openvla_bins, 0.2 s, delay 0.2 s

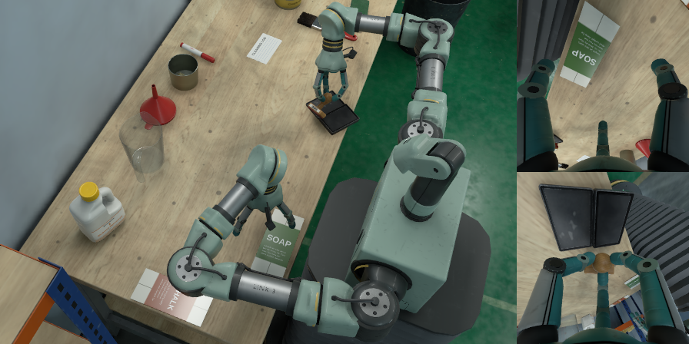R 214 -235 1685, -2 85 53, 13 53 -84, 26, tips 0 -21 146, 17 11 146, -18 11 146. L 9 107 1403, -4 52 85, -77 52 -35, 142, tips 0 82 147, 71 -41 147, -71 -41 146. Camera 1401, 4 -52 -85

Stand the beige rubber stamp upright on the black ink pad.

131 128 124 128 154 134 19 128 125 130 133 130 131 124 130 131 128 128 128 128 128 128 255 128 128 128 128 128 128 128 128 128
